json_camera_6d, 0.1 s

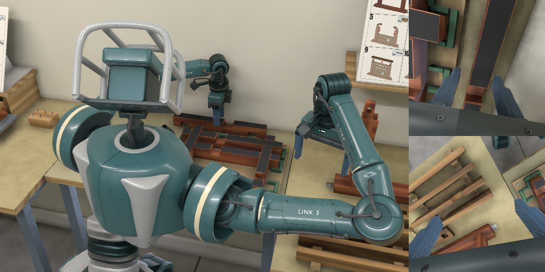R 284 63 1124, 2 81 58, -81 -33 48, 110. L 51 -64 1633, 2 81 59, 28 -57 77, 48. Base. Camera 948, -2 -81 -58
{"right": {"position": [0.284, 0.063, 1.124], "rotation": [-0.583, 0.485, -0.652, -0.812, -0.327, 0.483], "gripper": 0.110}, "left": {"position": [0.051, -0.064, 1.633], "rotation": [-0.960, -0.147, 0.239, 0.279, -0.568, 0.774], "gripper": 0.048}, "base": [0.000, 0.000, 0.000]}

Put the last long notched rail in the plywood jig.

{"right": {"position": [0.284, 0.063, 1.124], "rotation": [-0.583, 0.485, -0.652, -0.812, -0.327, 0.483], "gripper": 0.110}, "left": {"position": [0.052, -0.050, 1.643], "rotation": [-0.960, -0.146, 0.238, 0.278, -0.568, 0.774], "gripper": 0.048}, "base": [0.000, 0.000, 0.000]}
